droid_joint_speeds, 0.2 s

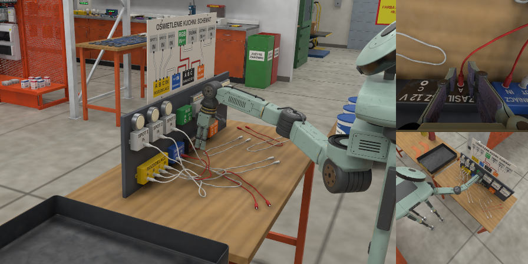R joints 53 96 -80 48 90 -93 -7, 857 -322 69, 16 1 -99, -5 100 0, 22. Torso joints 577. Base. Camera 118 1287 729, 40 -86 -32, -90 -44 3

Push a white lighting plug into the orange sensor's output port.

[0.52, 0.17, 0.08, 0.82, 0.16, -0.16, 0.80, 0.82, -0.001, 0.000, 0.000, 0.00]
